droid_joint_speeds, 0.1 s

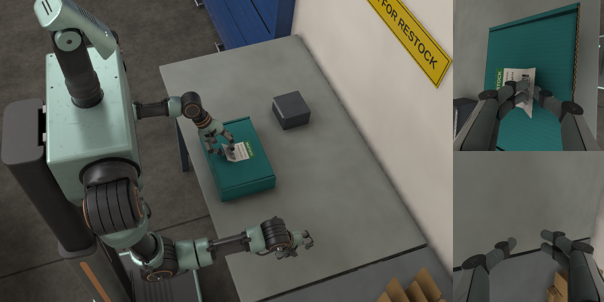R joints 4 -1 92 6 -70 -13, 538 -201 106, 42 12 -90, 88 18 44, 38, tips 0 -28 146, 12 27 147, -12 27 146. L joints -21 11 111 27 -62 2, 406 214 98, 44 -29 -85, -90 -10 -43, 4, tips 0 12 144, 12 -8 146, -12 -10 147. Torso joints 884. Base. Camera 194 -727 1475, 13 56 -82, 98 -22 0

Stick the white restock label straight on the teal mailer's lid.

[-0.01, 0.00, 0.01, 0.01, 0.00, 0.00, 0.69, 0.000, 0.000, 0.000, 0.000, 0.000, 0.000, 0.000, 0.000, 0.000, 0.64, -0.02, -0.40, 0.10, -1.14, 0.31, 0.87, 0.000, 0.018, 0.000, 0.000, 0.000, 0.000, 0.000, 0.000, 0.000, 0.000, 0.000, 0.000, 0.00]
